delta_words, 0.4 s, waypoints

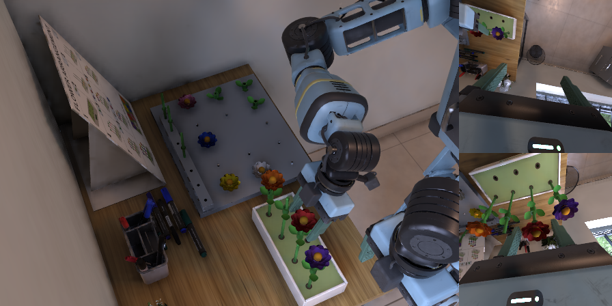R 143 936 499, -31 94 -14, 41 0 -91, 61. L 220 711 269, 0 100 0, 42 0 -91, 110. Base. Camera 1178, -1 81 58, 100 1 0

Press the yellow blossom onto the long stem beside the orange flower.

R right 2 up 36 away 14 L right 0 B500500500
